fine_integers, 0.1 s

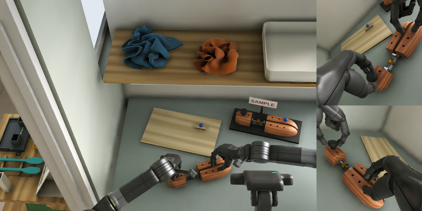R 466 133 55, -17 37 -91, 69 71 16, 13, tips 15 32 124, 24 61 125, 6 61 125, -10 40 66, -21 39 60. L 408 296 77, 0 0 -100, -99 10 0, 29, tips 14 -25 124, 24 -69 125, 6 -69 125, -10 -43 56, -22 -42 51. Base. Camera -465 142 1580, 62 13 -77, 11 -99 -8
46635,13297,5516,-10179,-26173,-4151,1330,1487,3235,12414,2385,6067,12497,613,6064,12540,-957,4028,6562,-2126,3910,5952,40822,29571,7661,21029,-23315,-25,2859,1449,-2539,12410,2384,-6892,12524,558,-6905,12492,-1042,-4270,5578,-2201,-4195,5102,0,0,0

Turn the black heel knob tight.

46560,13286,4857,-10190,-26181,-4093,1979,1158,2558,12535,2390,6086,12503,609,6080,12464,-959,4032,6569,-2109,3909,5961,40970,29543,7622,26060,-17532,-58,2963,1446,-2517,12406,2367,-6825,12516,556,-6881,12485,-1041,-4117,5985,-2151,-4096,5502,13,4,2
